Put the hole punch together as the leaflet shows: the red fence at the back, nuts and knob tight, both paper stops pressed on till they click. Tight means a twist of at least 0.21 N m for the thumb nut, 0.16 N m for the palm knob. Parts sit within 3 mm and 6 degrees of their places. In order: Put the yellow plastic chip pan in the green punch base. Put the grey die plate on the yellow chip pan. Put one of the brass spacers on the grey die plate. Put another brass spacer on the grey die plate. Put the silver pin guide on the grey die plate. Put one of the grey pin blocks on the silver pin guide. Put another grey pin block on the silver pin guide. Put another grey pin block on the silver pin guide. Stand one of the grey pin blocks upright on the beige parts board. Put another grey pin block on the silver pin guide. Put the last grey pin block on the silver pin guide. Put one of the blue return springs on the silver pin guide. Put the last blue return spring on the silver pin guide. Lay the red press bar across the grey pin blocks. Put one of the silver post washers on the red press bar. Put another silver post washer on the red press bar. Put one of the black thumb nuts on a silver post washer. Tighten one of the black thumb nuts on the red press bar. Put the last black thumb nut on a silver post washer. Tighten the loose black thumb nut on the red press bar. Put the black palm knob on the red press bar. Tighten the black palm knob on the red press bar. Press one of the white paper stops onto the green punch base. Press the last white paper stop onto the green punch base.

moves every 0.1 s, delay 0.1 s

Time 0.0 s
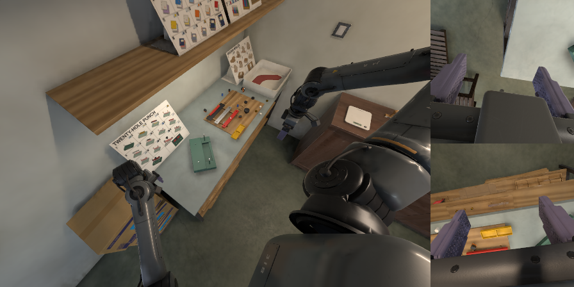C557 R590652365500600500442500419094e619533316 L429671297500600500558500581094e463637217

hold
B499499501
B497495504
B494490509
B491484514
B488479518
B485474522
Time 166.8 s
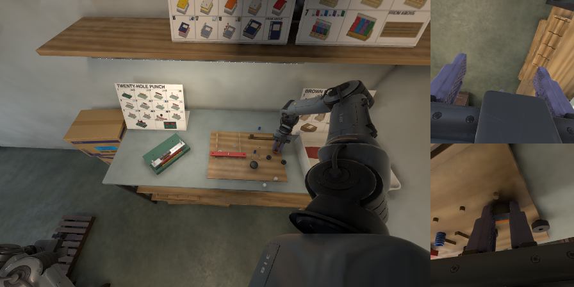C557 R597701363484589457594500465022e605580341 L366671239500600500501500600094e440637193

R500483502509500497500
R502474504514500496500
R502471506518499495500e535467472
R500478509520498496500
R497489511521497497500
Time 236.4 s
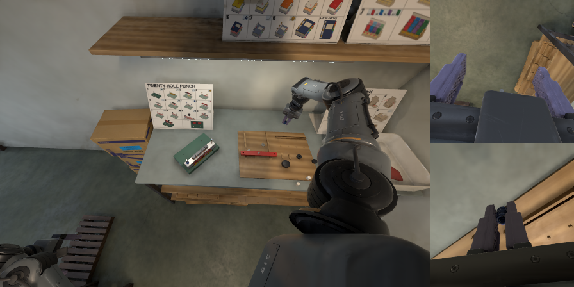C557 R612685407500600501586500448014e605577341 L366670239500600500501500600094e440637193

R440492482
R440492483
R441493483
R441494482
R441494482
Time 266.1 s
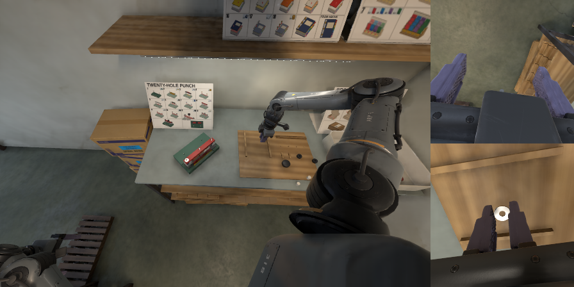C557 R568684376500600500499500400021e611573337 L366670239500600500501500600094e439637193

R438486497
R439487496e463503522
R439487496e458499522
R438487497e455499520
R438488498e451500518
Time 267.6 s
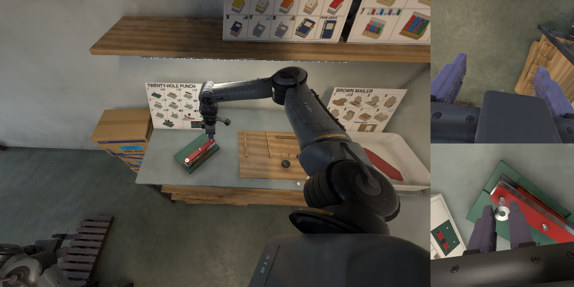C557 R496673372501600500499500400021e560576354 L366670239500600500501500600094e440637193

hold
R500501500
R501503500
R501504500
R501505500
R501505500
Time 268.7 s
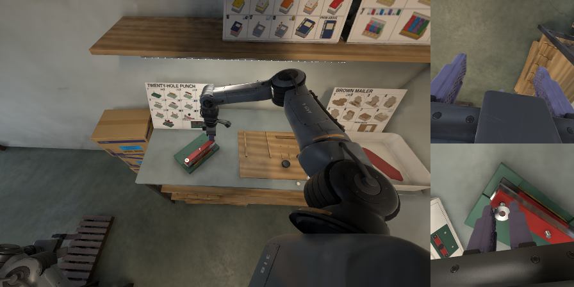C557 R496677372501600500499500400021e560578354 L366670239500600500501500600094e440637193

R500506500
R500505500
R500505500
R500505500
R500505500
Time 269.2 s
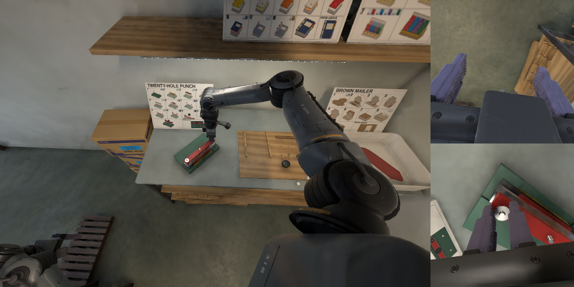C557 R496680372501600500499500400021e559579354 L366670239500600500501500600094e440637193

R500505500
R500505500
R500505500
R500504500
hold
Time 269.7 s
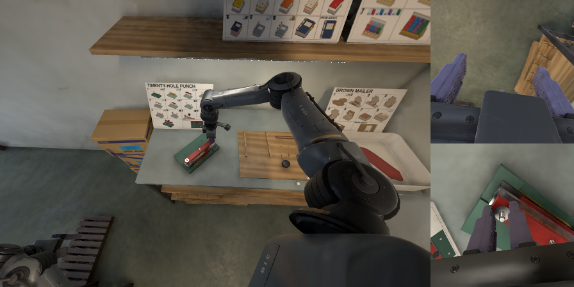C557 R496683372501600500499500400021e558580353 L366670239500600500501500600094e440637193

hold
R500500500
hold
hold
hold
R500500500500500500514
R500500500500500500511
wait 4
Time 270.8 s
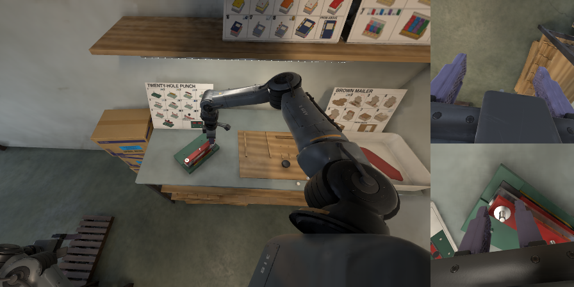C557 R496682372501600500499500400032e558580353 L366670239500600500501500600094e440637193

R500496500
R501485500
R509477499500497500509
R529479497500488500500
R548487494500479500500
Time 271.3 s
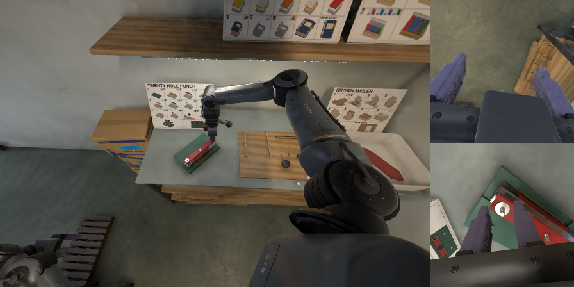C557 R502675372500600500507500400032e566577353 L366670239500600500501500600094e440637193

R559497492500474499500
R561503491500472500500
R562506491499472500500
R563507491499472500500
R563507491500472500500
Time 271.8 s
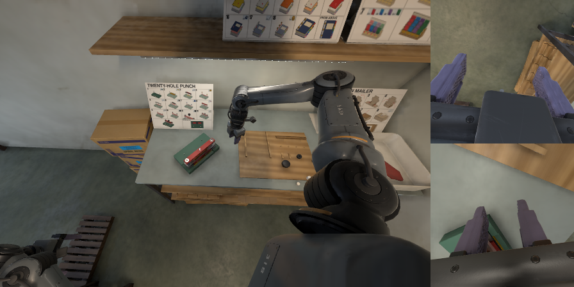C557 R535675367500600500556500417041e597575345 L366670239500600500501500600094e440637193

R564507491500472500500
R563507492500472500500e546497467
R563507492500472500500e542497465
R562507491500471500500e538495464
R562507492500471500500e534491464
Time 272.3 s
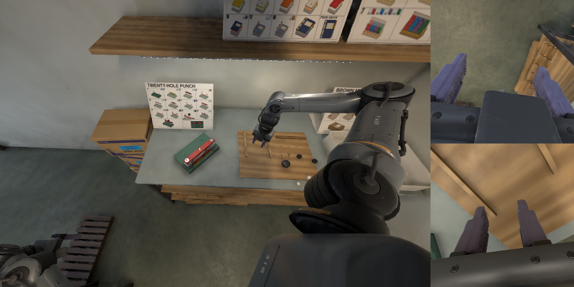C557 R570679362500600500590500457041e623573327 L366670239500600500501500600094e440637193

R563507492500472500500e530490464
R563507492500472500500e524487467
R563507491500472500500e519486470
R562507492500472500500e516486472
R562507492500472500500e511486478
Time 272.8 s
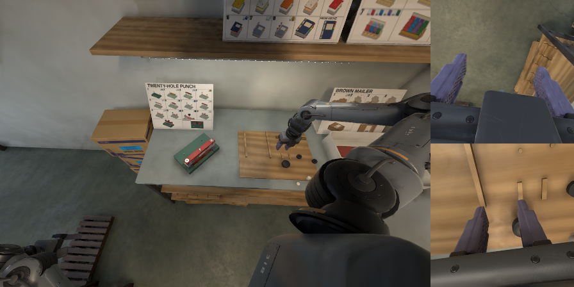C557 R604683357500600500600500509041e635566309 L366670239500600500501500600094e440637193

R558506492500473500500e507488484
R550505493500477500500e505491488
R539504495501482500500e502494494
R527503497501487500500
R516502498500492500500
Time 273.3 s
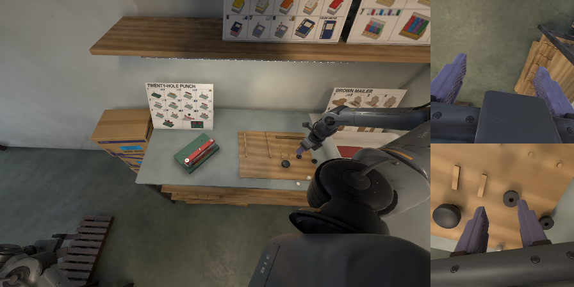C557 R629686353500600500589500546041e637561303 L366671239500600500501500600094e440637193

R506500499
R501500500
R500500500
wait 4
R499500500
hold
hold
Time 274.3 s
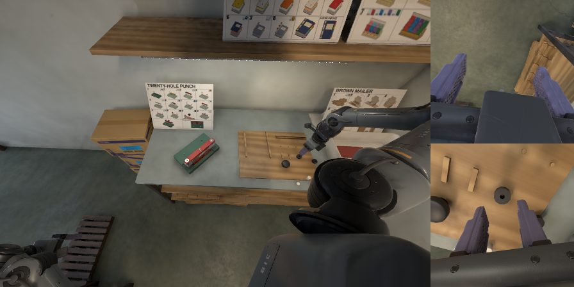C557 R631686353500600500587500549041e637560304 L366670239500600500501500600094e440637193

hold
R500512500
R500524500
R499529500e496518512
R500529500e495519512
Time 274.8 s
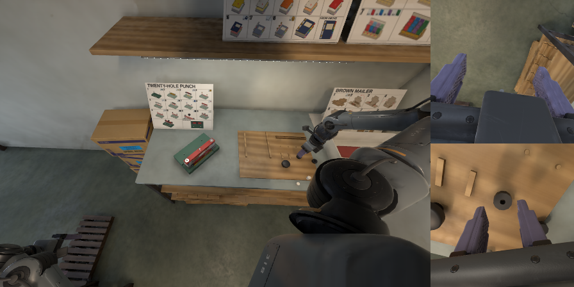C557 R630695353500600500587501549041e636565307 L366670239500600500501500600094e440637193

R500523501e495513511
R500514500e497509506
R501506500
hold
hold
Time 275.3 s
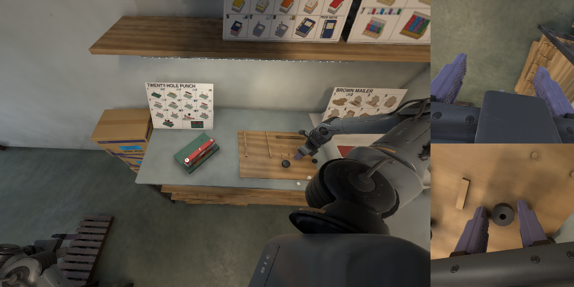C557 R631701353500600500587500549041e634569311 L366670239500600500501500600094e440637193

R500500500500500499460
hold
R499500500500500500500
hold
hold
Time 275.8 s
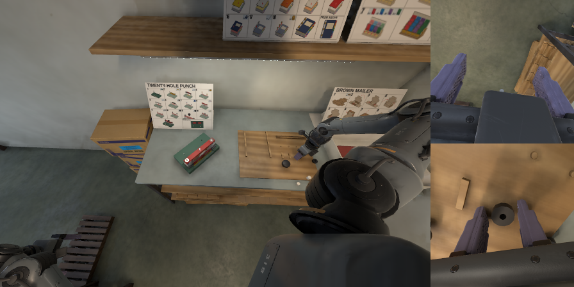C557 R630701353500600500587500549034e634569311 L366670239500600500501500600094e440637193

hold
hold
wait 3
R500489500
R499476499
R490466499500496500500
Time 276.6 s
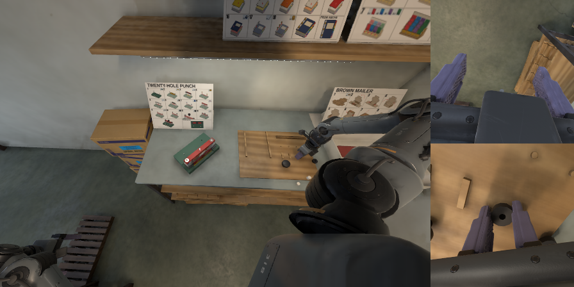C557 R630698353500600500587500549028e635566309 L366670239500600500501500600094e440637193

R477463498500490500500e505479486
R459473497500482500500
R444487496499477500500
R437494495499474500500e490500519
R437494495500473501500e489504520
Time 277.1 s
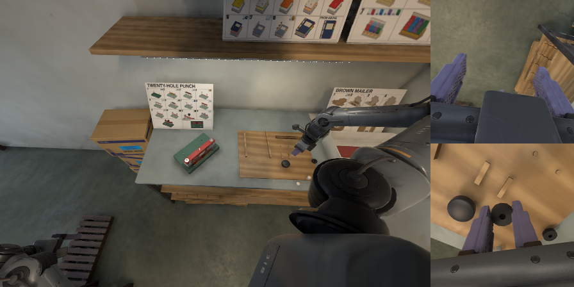C557 R610685352500600500569500572028e634559310 L366670239500600500501500600094e440637193

R438494494500474501500e487506522
R438494494500474500500e485510525
R437494495500474500500e480514529
R437494495500474500500
R438494494499474500500
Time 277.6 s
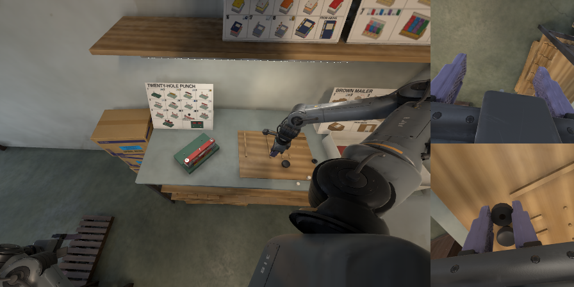C557 R576681349500600500526500597028e625564324 L366670239500600500501500600094e440637193

R437493494499474500500
R438494495500474500500
R438494495500474500500
R438494494500474500500
R437494495500474500500e449518528
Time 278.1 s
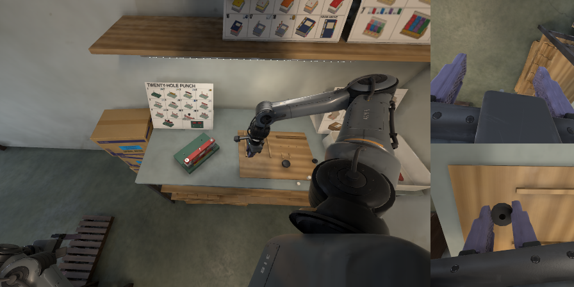C557 R541677346500600500476500597027e603575342 L366670239500600500501500600094e440637193

R437494495500474500500e445513525
R438494495500473500500
R439494495500474500500
R438494494500474500500
R437494494500474500500e438496508
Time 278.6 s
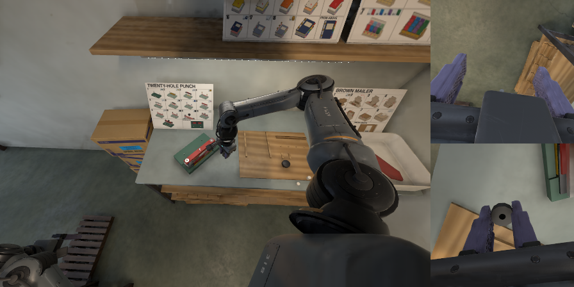C557 R507675344500600500432500573027e572582352 L366670239500600500501500600094e440637193

R438494494500474500500e434486503
R439493496500474501500e436482498
R441494495500475501500e440485493
R449495495500479500500e447487490
R458496496500483500500e455483489
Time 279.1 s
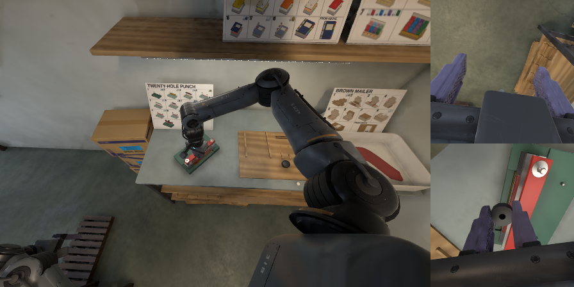C557 R474672341500600499405500532027e538575351 L366671239500600500501500600094e440637193

R470497498500487501500e470484491
R481497499500492501500e481489492
R492500499500496500500e491498496
hold
hold
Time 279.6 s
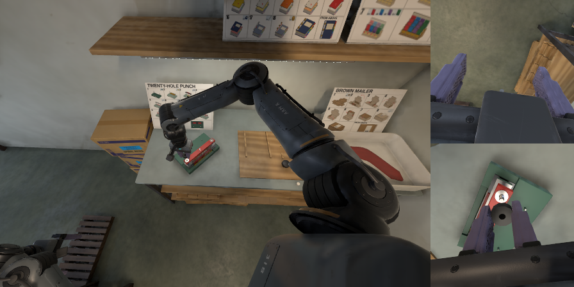C557 R462670340500600500401500515027e528570348 L366670239500600500501500600094e440637193

hold
hold
R500502499
R500504499
R500505498501500500500
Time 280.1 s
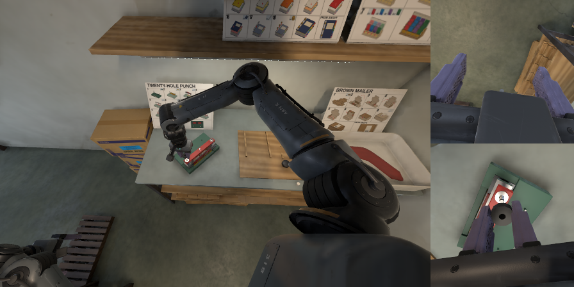C557 R462671340500600500401500516027e528570348 L366670239500600500501500600094e440637193

R500505498
R500505498
R500505499
R500505500
R500506500
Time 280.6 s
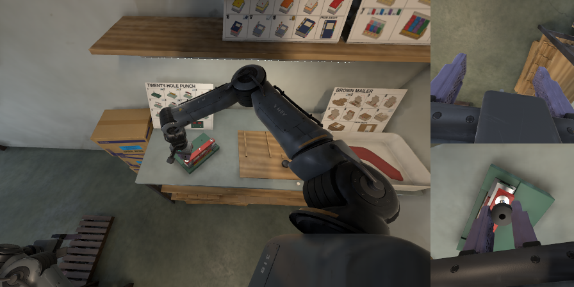C557 R462674339500600500401500516027e527572347 L366670239500600500501500600094e440637193

R500506500
R500505500
R500505500
R500506500
R500506500
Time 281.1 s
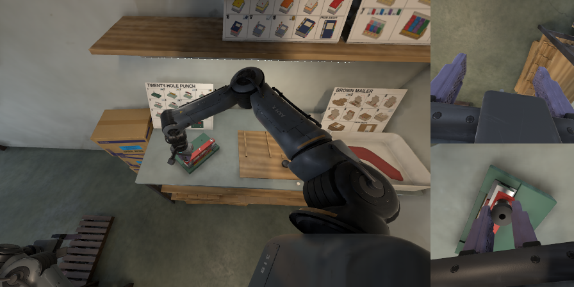C557 R462677339500600500401500516027e526573347 L366670239500600500501500600094e440637193

R500505500
R500505500
R500505500
hold
hold
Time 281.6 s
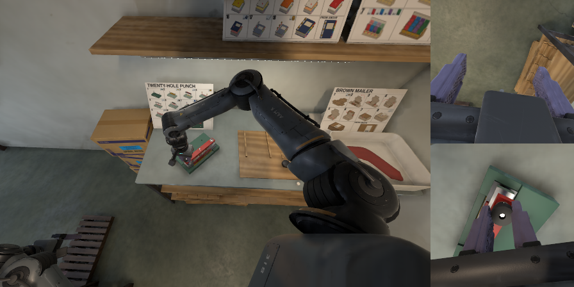C557 R462679339500600500401500516027e526575347 L366670239500600500501500600094e440637193

R500501499500525500504
R500501499500549500500
R500501499500557500500
R499501500500558500500
R499501500500559500500
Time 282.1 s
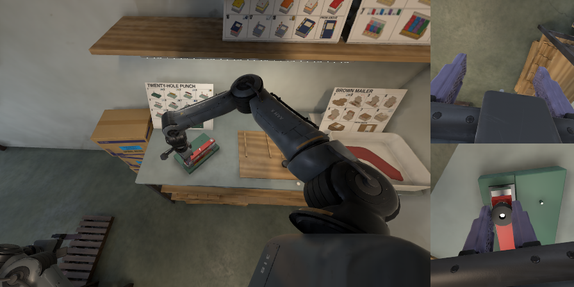C557 R462679339501600500442500582027e527580347 L366670239500600500501500600094e440637193

R499501500500559500500
R500501500500559500500
R500501500500559500500e504507500
R500501500500559500500e500501500
R500501500500558500500
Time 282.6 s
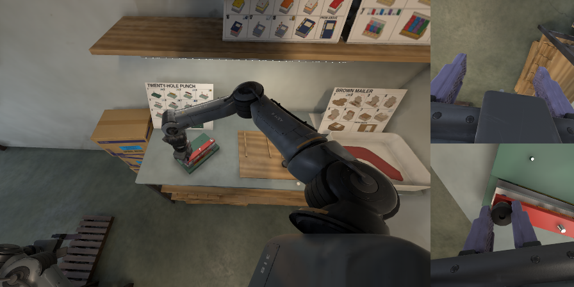C557 R462679339501600500548500588027e529584347 L366670239500600500501500600094e440637193

R500501500500558500500e501501500
R500501500500558500500e499498500
R500501500500558500500
R500501500500558500500e501503500
R500501500500558500500e500501500
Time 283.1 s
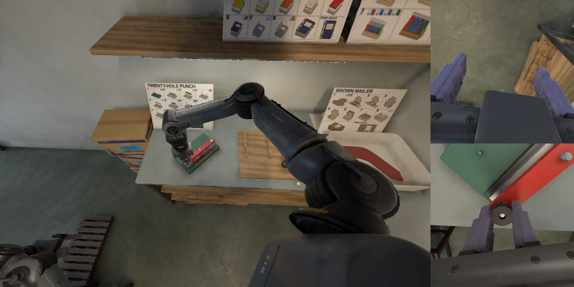C557 R462680339500600499600500497027e530585347 L366670239500600500501500600094e440637193

R500501500500558500500e502498501
R500501500500559500500
R500501500500559500500e502504500
R500501500500558500500e500499500
R500501499500558500500
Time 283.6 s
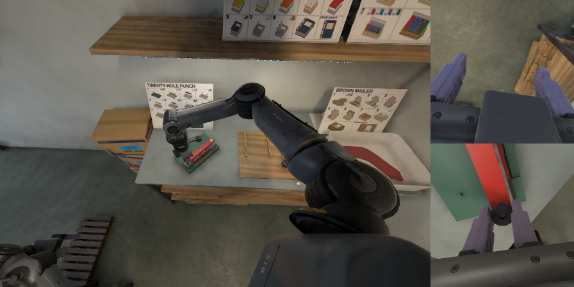C557 R462680339500600500542500409027e530585347 L366670239500600500501500600094e440637193

R500501499500558500500e500500500
R500501499500558500500e499498500
R500501499500558500500e500500500
R500501499500554500500e500499500
R500501499500534500500
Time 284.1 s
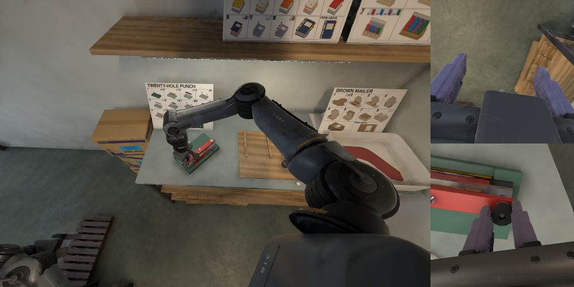C557 R462680339499600500440500420027e530585347 L366670239500600500501500600094e440637193

R500501499500512500500
hold
hold
R500501500500499500515
R500501500500494500509
R500500500500474500500
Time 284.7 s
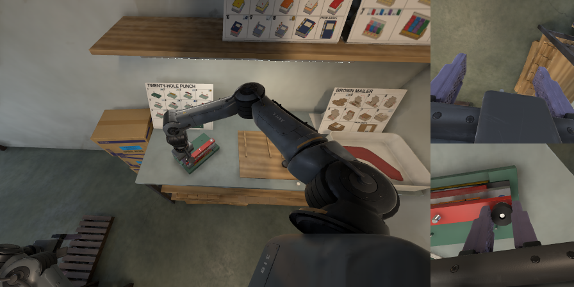C557 R462680339499600500434500425027e530585347 L366670239500600500501500600094e440637193

R499500500500454499500
R499499500500444499500e493488499
R500499500500441500500
R500499500500441500500
R501500500500441500500e496489500
